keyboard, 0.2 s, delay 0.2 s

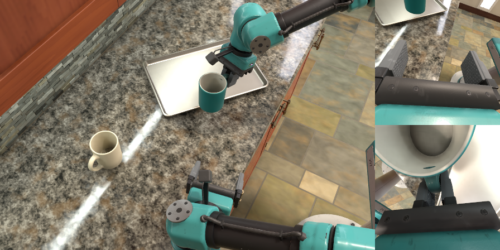R 124 766 679, -23 95 -21, -69 -1 72, 14. L 74 731 348, 29 25 92, 95 0 -30, 94. Camera 914, 0 83 56, 100 0 0

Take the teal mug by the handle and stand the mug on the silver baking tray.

R> d2 f14 w42 e12 x14 L> d3 s3 q1
